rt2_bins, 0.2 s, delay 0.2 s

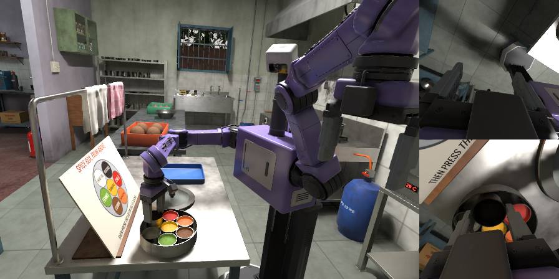R 526 -48 76, 0 0 -100, -76 -65 0, 61. L 340 479 453, 0 0 -100, 0 -100 0, 94. Base. Camera 684 663 573, -43 -86 -28, -90 44 6

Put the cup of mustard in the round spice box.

0 128 128 124 128 128 128 97 128 128 128 128 128 128 0 128 128 128
